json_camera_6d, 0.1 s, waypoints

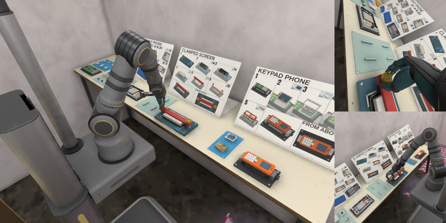R -29 -34 1094, 9 80 59, 17 -59 79, 24, tips 12 20 105, 20 56 105, 6 57 105. Base. Camera 680, -9 -80 -59
{"arm": {"position": [-0.029, -0.034, 1.094], "rotation": [-0.981, -0.030, 0.191, 0.171, -0.595, 0.785], "gripper": 0.024, "thumb": [0.012, 0.020, 0.105], "index": [0.020, 0.056, 0.105], "middle": [0.006, 0.057, 0.105]}, "base": [0.000, 0.000, 0.000]}

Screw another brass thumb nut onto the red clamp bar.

{"arm": {"position": [-0.030, -0.034, 1.094], "rotation": [-0.724, -0.352, 0.593, 0.684, -0.481, 0.548], "gripper": 0.008, "thumb": [0.015, 0.031, 0.102], "index": [0.019, 0.051, 0.104], "middle": [0.005, 0.054, 0.105]}, "base": [0.000, 0.001, 0.000]}
